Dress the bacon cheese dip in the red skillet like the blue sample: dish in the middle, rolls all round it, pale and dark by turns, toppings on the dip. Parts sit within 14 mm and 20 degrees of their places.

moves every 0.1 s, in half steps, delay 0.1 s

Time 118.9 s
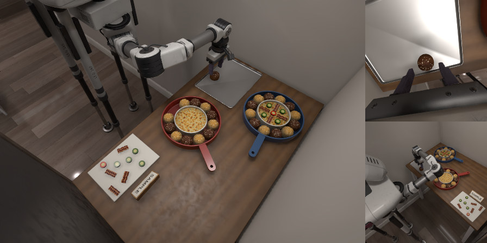C557 R539693451500600500430500429062e470628393

R500516500
R500530500
R503536500
R503532500
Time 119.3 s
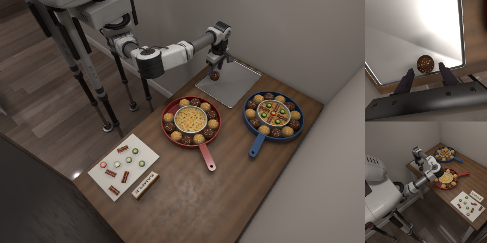C557 R540699451500600500430500429062e471630393

R500522500
R500512500
hold
hold
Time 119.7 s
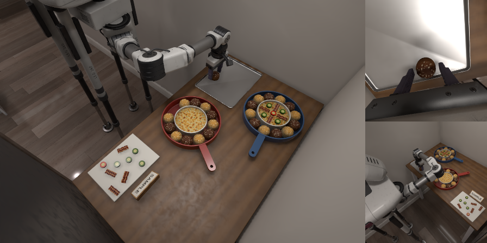C557 R540702451500600500430500429062e471632393

R500500500500498500480
hold
hold
hold
hold
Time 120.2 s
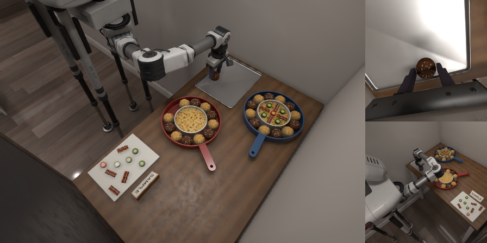C557 R540702451500600500431500428046e471632393

hold
hold
hold
R500482500
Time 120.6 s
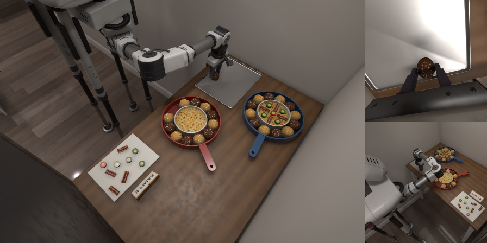C557 R540702451500600500431500428043e471632393

R498462499
R495438496498502499500e486478499
R488428489e481494491
R469438468500504500500e459508475
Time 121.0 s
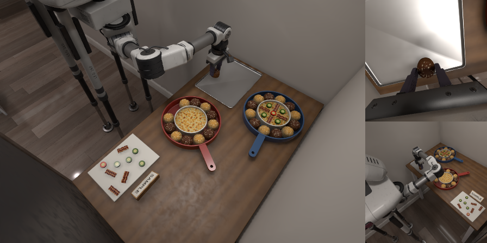C557 R539695450500600500430500428043e470629393

R447458444502506501500e433508463
R430478427502506501500e409504458
R421492418500506500500e395504461
R419500414499508502500e387506465
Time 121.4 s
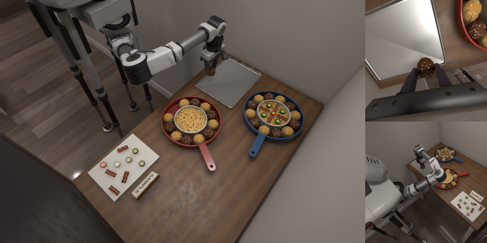C557 R528685438500600500428501431043e451630384

R419502414499508502500e387512472
R419502414499506502500
R419502414500506500500
R419504414500508500500e382504498
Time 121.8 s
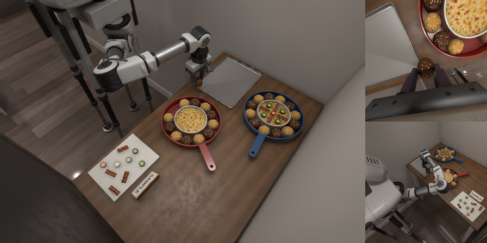C557 R511685420500600500424500435043e427633380

R418510415499508502500e386504506
R420514417500506503500e397512512
R426518421500506503500
R444514437
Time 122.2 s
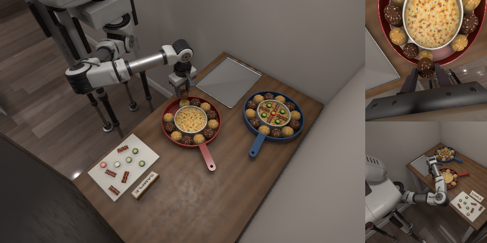C557 R496687405500600500421500438043e409635381

R462510460
R481504481500502500500
hold
hold
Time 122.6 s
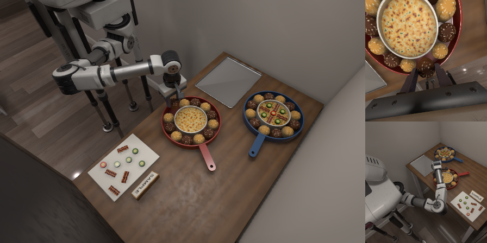C557 R488689395500600501420500440043e399638383

hold
hold
R500512500
R500526500
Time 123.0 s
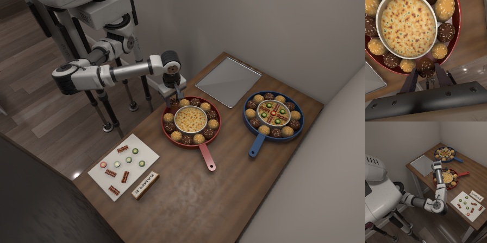C557 R488689395500600501420500441043e399637383

R500542500
R502548501498502499500
R500540500498514499500
R500528500500526500500
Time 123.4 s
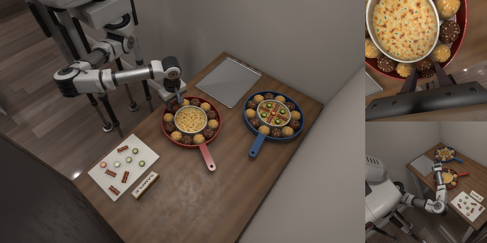C557 R488697395500600500419500441043e398641382

R500518500500526500500
R500512500500520500509
R500506500500512500500
hold
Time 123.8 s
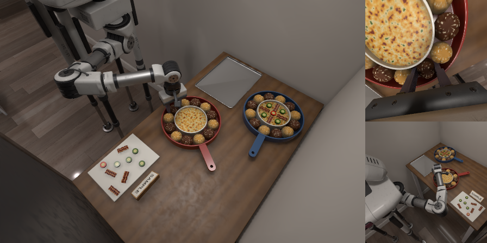C557 R488701395500600500411500455043e398641382

hold
hold
hold
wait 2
R500486500
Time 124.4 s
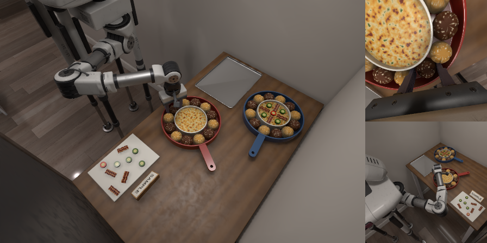C557 R488701395500600500410500457052e398641382

R498468499500500500486
R491454491
R481452481
R458460462e457494518
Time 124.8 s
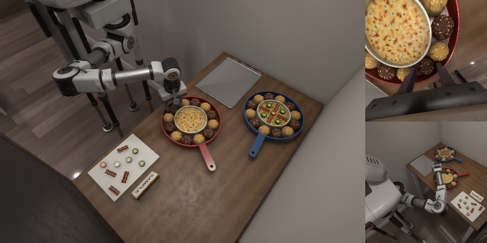C557 R487696395500600500410500457052e398639383

R438474442e438508524
R426488429e430518528
R421496425
R419500424
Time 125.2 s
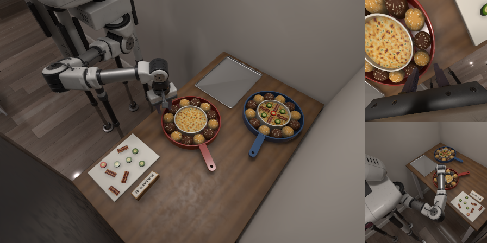C557 R476689384500600500410500457038e386639387

R419500424
R419500424
R419500424499500502500
R421500422
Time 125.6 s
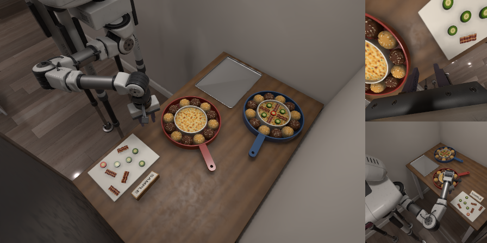C557 R457689366501600500410501457038e371643396

R419500424
R419502424
R419504424
R422508423
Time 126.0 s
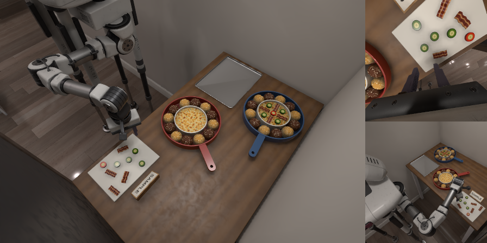C557 R443690352500600500410500457038e367644399

R422514423
R424520427
R428522433
R446518448
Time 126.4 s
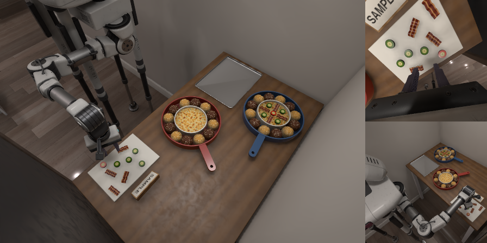C557 R427693336500600500410500457038e365647401

R465512467e505512494
R485506484
hold
hold
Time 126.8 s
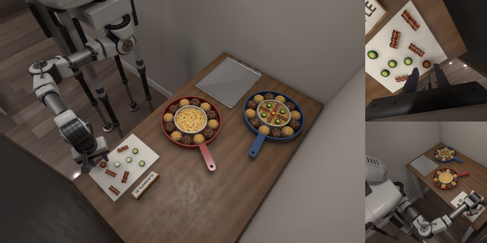C557 R418696328500600500410500457038e365649400

hold
hold
R499508502
R499516504
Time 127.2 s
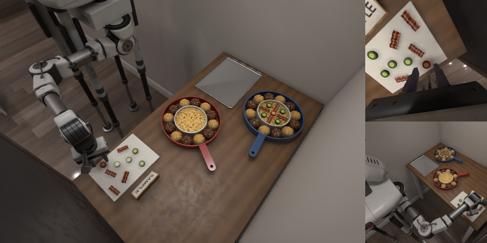C557 R418696328500600500410500457038e365649400

R499530504
R499540502
R499536502
R500524500
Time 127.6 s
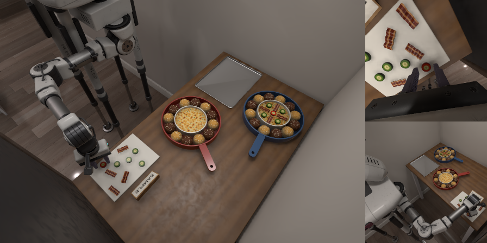C557 R418703329500600500410500457038e364653401

R500512500
hold
hold
R500500500500500500487
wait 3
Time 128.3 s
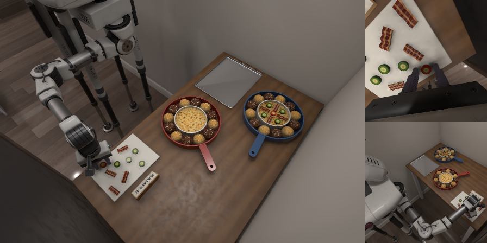C557 R418704329500600500410500457038e364653401

hold
hold
hold
hold
R500482500
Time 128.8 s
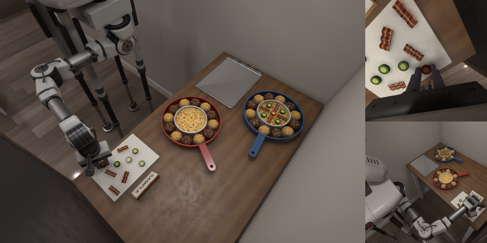C557 R418705329500600500410500457025e364653401

R503464502
R514442508
R531434518
R556444531
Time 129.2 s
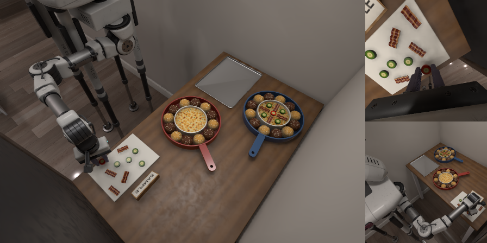C557 R420696330500600500410500457025e364650401

R579466545
R593486553
R599496555
R600500556e537498470
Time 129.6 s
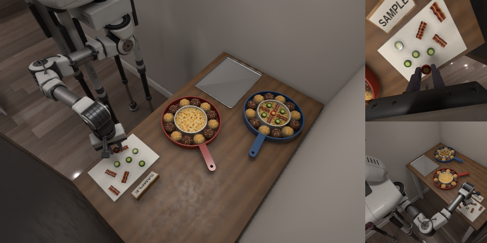C557 R436689339500600499410500457025e368645398

R602500557
R602502557
R602502557
R600500556
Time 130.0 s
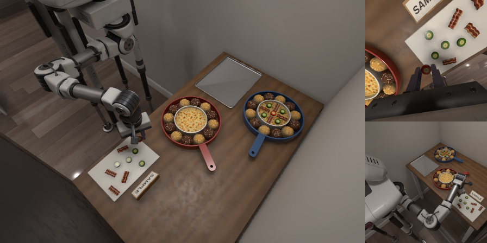C557 R457690351500600500410500457025e376644392

R600500556
R600502556
R602504557
R602506557
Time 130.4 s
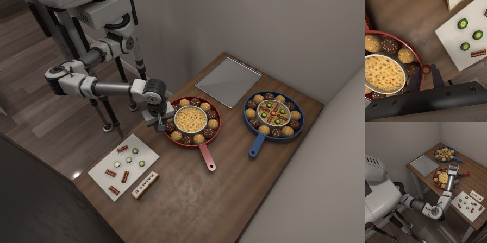C557 R478690363499600500410499457025e389641385

R600508556e583504471
R596512555e585506475
R591516552
R571514539
